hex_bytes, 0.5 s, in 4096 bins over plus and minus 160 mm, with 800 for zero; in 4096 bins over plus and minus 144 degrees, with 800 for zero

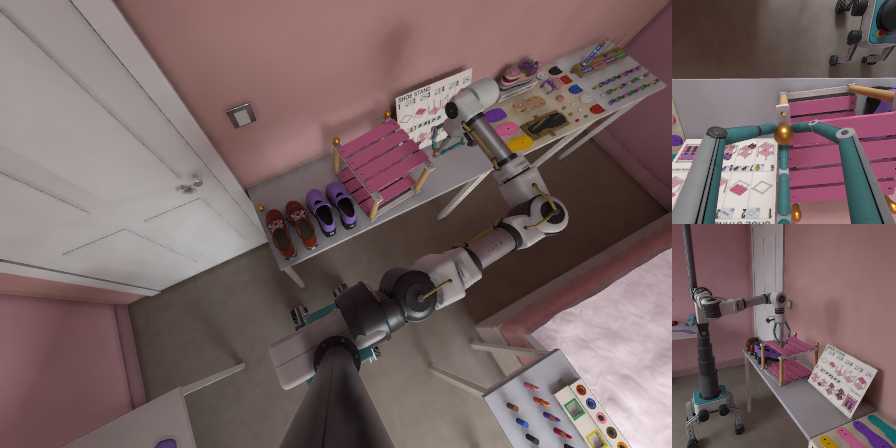R 387 858 627, -4 100 8, -100 -5 7, 25, tips 0 -19 198, 16 9 199, -16 9 198. Base. Camera 1168, -1 93 36, 100 1 0

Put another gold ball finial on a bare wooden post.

80B7FC87F800800800F12800800800800800800800800800800800800
